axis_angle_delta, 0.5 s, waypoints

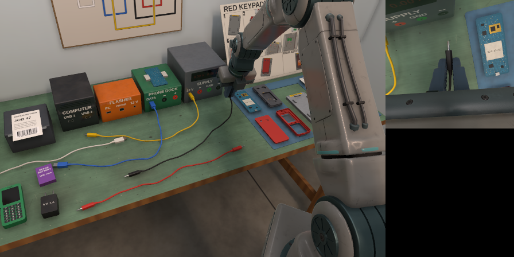R 408 -533 76, 19 -24 -95, -78 -63 0, 9. Base. Camera 217 328 718, 25 -69 -68, -92 -39 5

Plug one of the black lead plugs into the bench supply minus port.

position: 2.2 -2.7 -2.8; rotation: -0.05 -0.06 1.00 7.8; gripper: 0.0
base: 0.0 0.0 0.0
